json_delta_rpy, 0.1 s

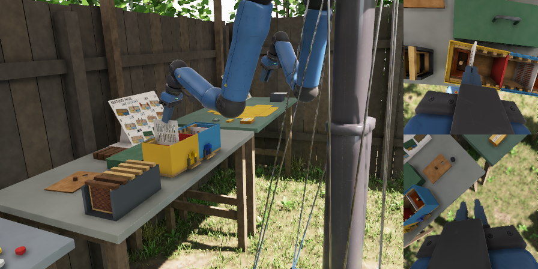R 448 -433 343, 51 -16 -85, -31 -95 0, 19. L 581 147 229, 36 7 -93, 18 -98 0, 3. Base. Camera -438 1061 505, 65 -72 -25, -75 -66 -6

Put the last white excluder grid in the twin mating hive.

{"left": {"position": {"x": -0.1, "y": -0.2, "z": -12.6}, "grip": 0.00}}
